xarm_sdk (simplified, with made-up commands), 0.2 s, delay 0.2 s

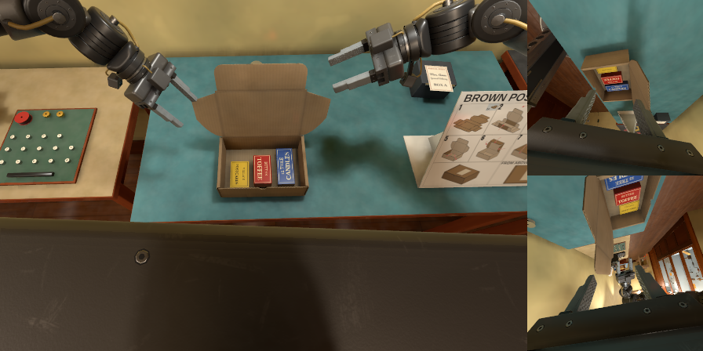R 544 -143 327, -5 86 -50, -100 -6 0, 69. L 495 208 247, -11 -53 -84, 94 -33 9, 67. Base. Camera 109 2 746, 40 1 -92, 3 -100 0
right.set_servo_cartesian([543.5, -143.1, 327.4, -179.8, 59.9, -86.6])
right.set_gripper_position(531)
left.set_servo_cartesian([495.2, 207.9, 247.3, 174.0, 32.5, 67.5])
left.set_gripper_position(517)
base.move(0.0, 0.0, 0.0)

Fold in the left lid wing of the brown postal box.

right.set_servo_cartesian([543.9, -143.2, 327.2, -179.8, 59.9, -86.6])
left.set_servo_cartesian([551.2, 244.1, 236.7, 196.3, 43.9, 102.7])
left.set_gripper_position(540)
